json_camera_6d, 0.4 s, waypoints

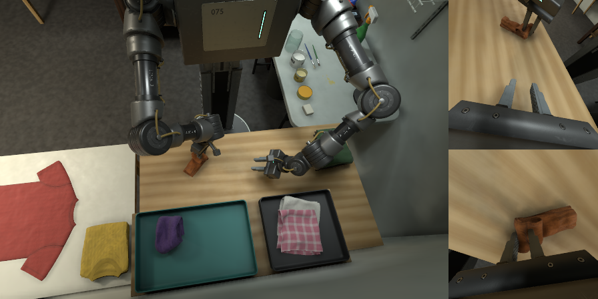R -104 20 1081, -15 50 85, -57 66 -49, 21. L 135 63 1009, -69 6 72, 32 -87 38, 30. Base. Camera 1831, 5 -38 -92
{"right": {"position": [-0.104, 0.020, 1.081], "rotation": [0.810, 0.557, -0.185, -0.568, 0.665, -0.485], "gripper": 0.021}, "left": {"position": [0.135, 0.063, 1.009], "rotation": [-0.648, -0.489, -0.584, 0.319, -0.870, 0.375], "gripper": 0.030}, "base": [0.000, 0.000, 0.000]}

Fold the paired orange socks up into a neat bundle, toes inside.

{"right": {"position": [-0.107, 0.024, 1.082], "rotation": [0.811, 0.553, -0.190, -0.568, 0.667, -0.481], "gripper": 0.013}, "left": {"position": [0.134, 0.064, 1.008], "rotation": [-0.648, -0.489, -0.584, 0.319, -0.871, 0.374], "gripper": 0.030}, "base": [0.000, 0.000, 0.000]}
